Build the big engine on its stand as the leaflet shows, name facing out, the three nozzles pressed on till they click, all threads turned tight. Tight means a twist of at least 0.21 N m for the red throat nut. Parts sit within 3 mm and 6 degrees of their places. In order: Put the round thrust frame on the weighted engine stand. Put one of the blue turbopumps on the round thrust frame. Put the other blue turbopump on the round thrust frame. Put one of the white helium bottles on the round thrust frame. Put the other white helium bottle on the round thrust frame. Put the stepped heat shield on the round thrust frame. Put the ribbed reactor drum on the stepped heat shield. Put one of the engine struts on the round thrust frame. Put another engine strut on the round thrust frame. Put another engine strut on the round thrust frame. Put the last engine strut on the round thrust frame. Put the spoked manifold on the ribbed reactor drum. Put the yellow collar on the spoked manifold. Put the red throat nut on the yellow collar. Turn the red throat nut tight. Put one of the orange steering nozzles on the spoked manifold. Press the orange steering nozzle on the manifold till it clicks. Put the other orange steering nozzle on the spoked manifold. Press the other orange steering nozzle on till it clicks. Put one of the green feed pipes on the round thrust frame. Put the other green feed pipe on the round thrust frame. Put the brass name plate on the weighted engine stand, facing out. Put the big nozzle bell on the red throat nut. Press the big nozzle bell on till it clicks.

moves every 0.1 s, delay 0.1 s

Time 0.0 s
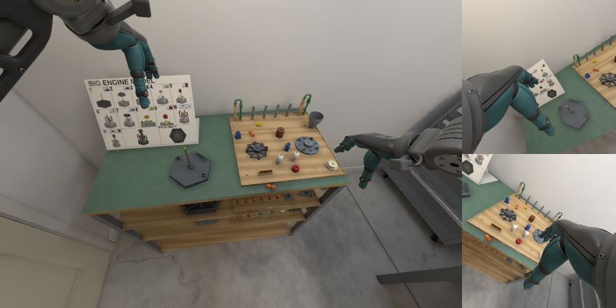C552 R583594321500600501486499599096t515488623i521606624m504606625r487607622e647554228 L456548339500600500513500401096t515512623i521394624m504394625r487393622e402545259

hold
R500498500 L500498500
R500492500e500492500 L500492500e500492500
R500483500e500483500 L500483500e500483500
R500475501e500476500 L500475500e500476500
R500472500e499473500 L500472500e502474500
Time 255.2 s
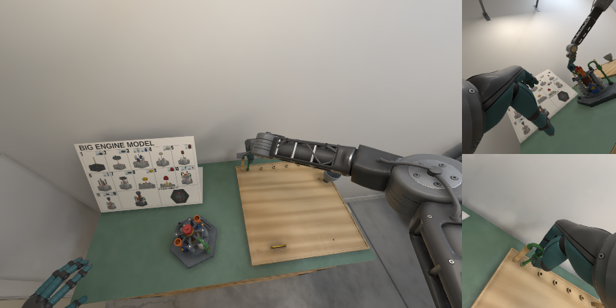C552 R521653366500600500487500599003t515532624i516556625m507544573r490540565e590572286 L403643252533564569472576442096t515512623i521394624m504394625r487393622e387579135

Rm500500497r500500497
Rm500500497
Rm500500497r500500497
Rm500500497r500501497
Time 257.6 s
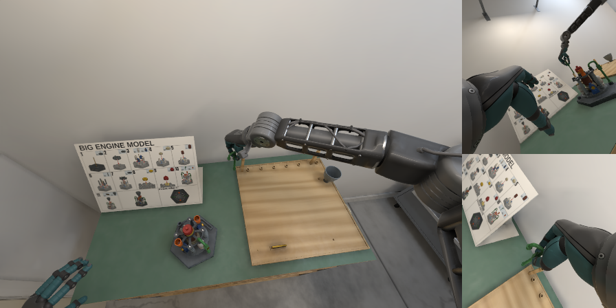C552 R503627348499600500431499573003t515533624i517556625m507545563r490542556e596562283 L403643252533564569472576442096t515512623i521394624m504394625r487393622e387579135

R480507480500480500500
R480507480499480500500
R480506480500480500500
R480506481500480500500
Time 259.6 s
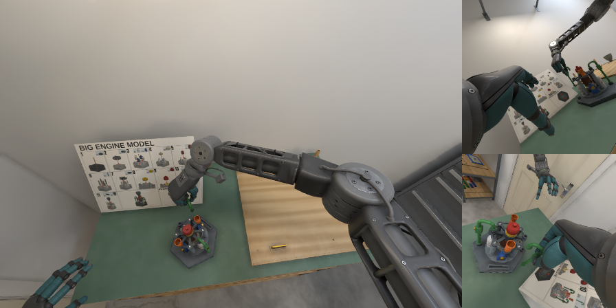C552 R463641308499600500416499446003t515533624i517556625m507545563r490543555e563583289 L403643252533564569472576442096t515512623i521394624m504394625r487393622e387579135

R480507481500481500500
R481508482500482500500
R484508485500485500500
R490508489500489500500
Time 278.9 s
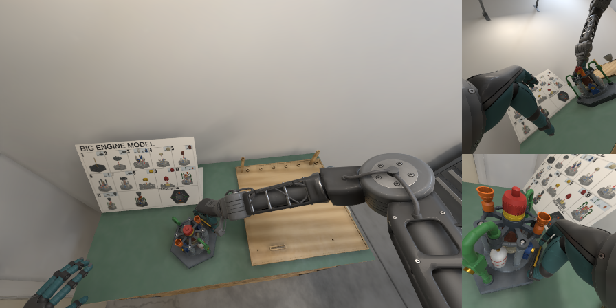C552 R475671303485597480418499558048t515503624i515588626m506544566r489542558e578575289 L402646254533564569472576442096t515512623i521394624m504394625r487393622e386582136

R534481513502505499500i500501500m500500506r500499505
R545490516502506499500r500499504
R552495518501507498500r500499503e540488487
R554495519502507498500e541492484
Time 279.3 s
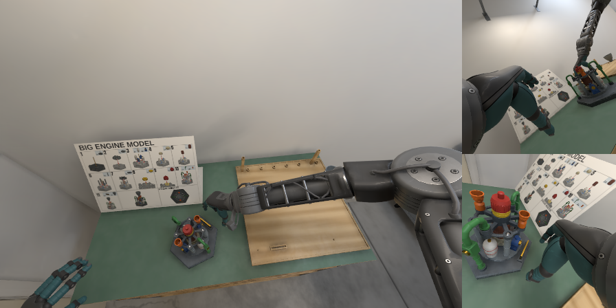C552 R488662306485597483422499562052t515501624i515593626m506544573r490541564e590567286 L403643252533565569472576442096t515512623i521394624m504394625r487393622e387579134

R554495520502507498500e547503479
R555497519502507498500e549510475
R555496519502508498500e545509473
R554496520502508498500e539504473
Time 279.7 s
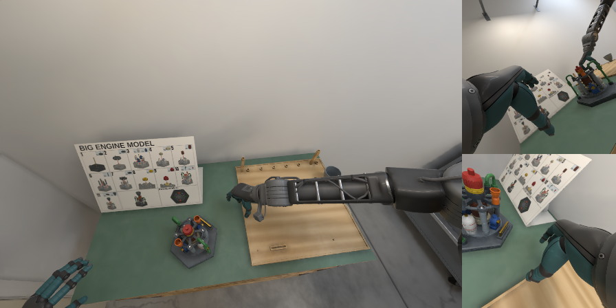C552 R507661313486598487427499569052t515501624i515593626m506544574r490540566e609568278 L403643252533564569472576442096t515512623i521394624m504394625r487393622e387580134

R554496520502508497500e533504474
R554496520502507497500e531504473
R554495520501507497500
R555496520501507498500
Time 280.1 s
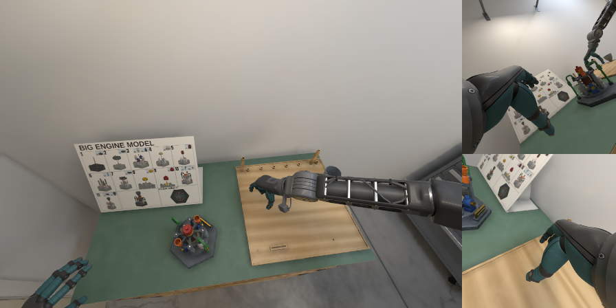C552 R532658322488599492436499577052t515501624i515593626m506544574r490540566e623569267 L403643252533564569472576442096t515512623i521394624m504394625r487393622e387579134

R554495520502508498500e523505474
R555496519502508497500
R555496519502508497500
R554495521502507497500
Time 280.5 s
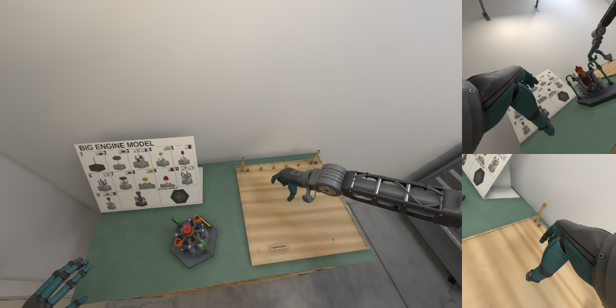C552 R554657330491599495445499584052t515501624i515593626m506544574r490540566e632571257 L403643252533564569472576442096t515512623i521394624m504394625r487393622e387579134

R554496521501507497500
R554496520501507497500
R554496519501508498500e508499488
R554496519501508498500e506499491
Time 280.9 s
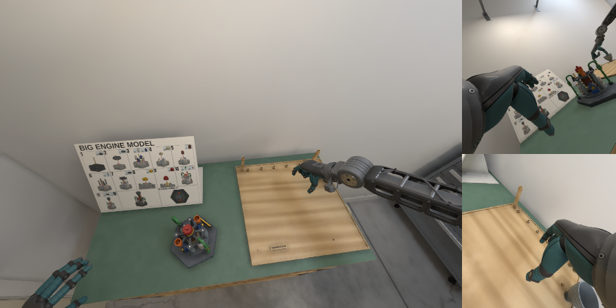C552 R574655338494600497452500588052t515501624i515593626m506544574r490540566e637571250 L403643252533564569472576442096t515512623i521394624m504394625r487393622e387579134

R554496520502508497500e504499494
R554496520502507497500e503501496
R551497519501507497500e501501499
R545500517501506497500e499502502
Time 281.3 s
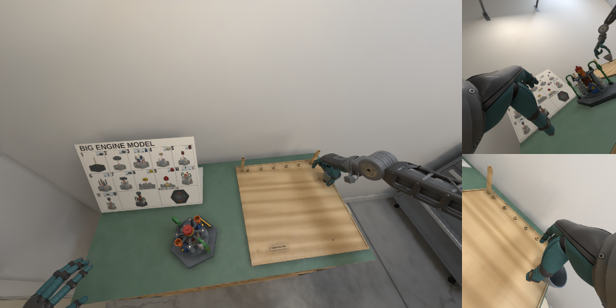C552 R598654347497600500463499593052t515501624i515593626m506544574r490540566e639572247 L403644252533564569472576442096t515512623i521394624m504394625r487393622e387580135

R532503512500505498500e498501504
R519504507
R508503503500501499500
hold
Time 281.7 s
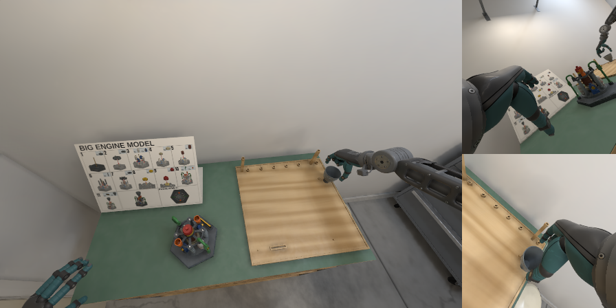C552 R612654352500600500470500595052t515501624i515593626m506544574r490540566e638572248 L403643252533564569472576442096t515512623i521394624m504394625r487393622e387579134

hold
hold
R500501500
R500504500
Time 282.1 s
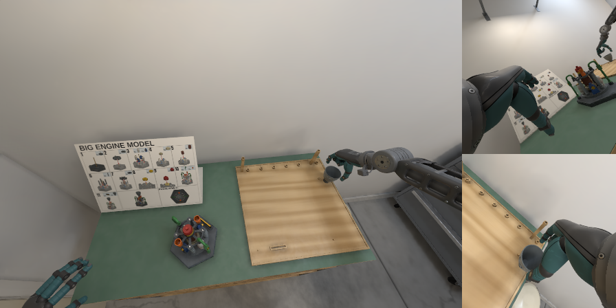C552 R613655352501600500470500595052t515501624i515593626m506544574r490540566e638572248 L403643252533564569472576442096t515512623i521394624m504394625r487393622e387580134

R500507500
R500510499501500500500
R500510499
R500510499
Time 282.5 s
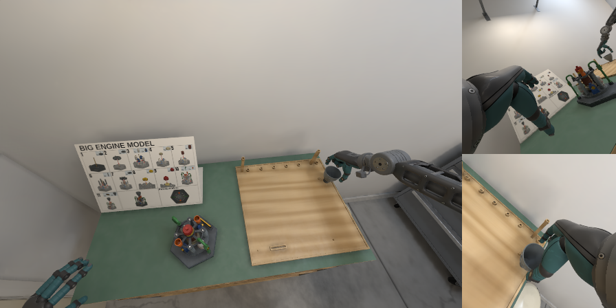C552 R613658352501600501470499595052t515501624i515593626m506544574r490540566e638573248 L403643252533564569472576442096t515512623i521394624m504394625r487393622e387580134

R500506501
R500504501
hold
hold
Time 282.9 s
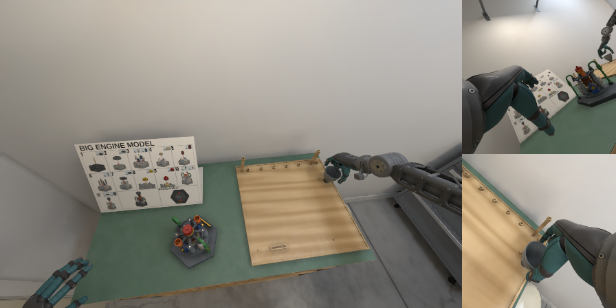C552 R613660352500600501470499595052t515501624i515593626m506544574r490540566e638574249 L403643252533564569472576442096t515512623i521394624m504394625r487393622e387580134

hold
Rt500505500i500496500
hold
Rt500505500i500496500
Rt500505500i500496500
Rt500505500i500496500
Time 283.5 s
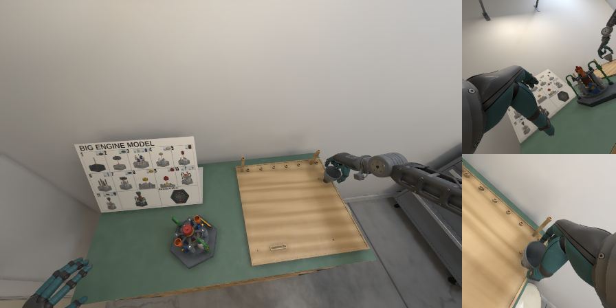C552 R613660352501600501470499595046t515505624i515589626m506544574r490540566e637574249 L403643252533564569472576442096t515512623i521394624m504394625r487393622e387580134

Rt500504500i500496500
Rt500504500i500496500
hold
Rt500510500i501490500m500500498r500500498
Rt500517499i501484499m500500497r500500497
R500499500i502484499m500500497r500500497
